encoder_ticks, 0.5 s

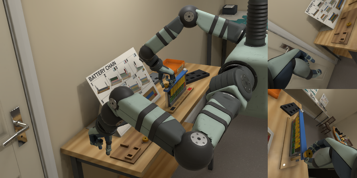R joints 118 -10 21 75 71 -61 98, 471 -192 940, 1 0 -100, -69 -72 -1, 20, tips 13 23 104, 20 57 106, 5 53 105, -8 36 47. L joints 150 98 50 113 74 -3 -92, 412 420 993, 0 0 -100, -94 35 0, 16, tips 13 -19 105, 13 -60 105, 5 -36 62, -9 -34 55. Torso joints 745. Base. Camera -141 1116 1623, 47 -77 -43, -87 -49 -7
3391,1933,2286,2904,2850,1355,3163,20,13,23,104,20,57,106,5,53,105,-8,36,47,3754,3164,2617,3328,2890,2018,998,16,13,-19,105,13,-60,105,5,-36,62,-9,-34,55,745,0,0,2048

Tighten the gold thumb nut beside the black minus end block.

3477,1936,2330,3103,2756,1592,3057,27,13,18,105,20,61,106,5,59,105,-8,36,47,3754,3164,2617,3329,2891,2019,998,17,13,-19,105,13,-59,105,5,-36,63,-9,-34,54,745,0,0,2048
